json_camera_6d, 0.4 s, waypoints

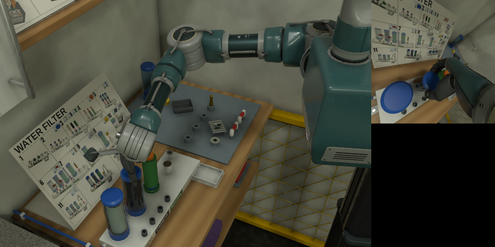R -148 133 1063, 2 77 63, -28 -60 75, 55, tips 13 11 125, 25 80 126, 7 82 125, -10 43 56, -22 42 51. Base. Camera 962, -2 -77 -64
{"arm": {"position": [-0.148, 0.133, 1.063], "rotation": [-0.960, 0.192, -0.204, -0.280, -0.602, 0.748], "gripper": 0.055, "thumb": [0.013, 0.011, 0.125], "index": [0.025, 0.080, 0.126], "middle": [0.007, 0.082, 0.125], "ring": [-0.010, 0.043, 0.056], "little": [-0.022, 0.042, 0.051]}, "base": [0.000, 0.000, 0.000]}

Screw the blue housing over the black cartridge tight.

{"arm": {"position": [-0.148, 0.132, 1.063], "rotation": [-0.687, 0.474, -0.550, -0.726, -0.422, 0.543], "gripper": 0.069, "thumb": [0.015, 0.005, 0.125], "index": [0.025, 0.089, 0.126], "middle": [0.007, 0.088, 0.125], "ring": [-0.010, 0.041, 0.062], "little": [-0.022, 0.040, 0.056]}, "base": [0.000, 0.000, 0.000]}
